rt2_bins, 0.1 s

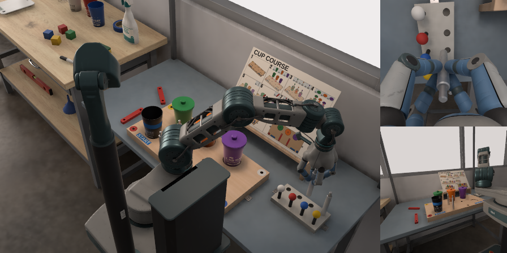R -258 -495 139, 0 0 -100, -74 -67 1, 12, tips 0 -16 156, 15 0 155, 0 16 155, -16 0 155. Base. Camera -644 437 1226, 55 -49 -68, -67 -74 0

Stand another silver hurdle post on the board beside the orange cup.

0 143 138 134 129 127 120 254 128 128 128 128 128 128 128 128 128 128 128 128 128 128 128
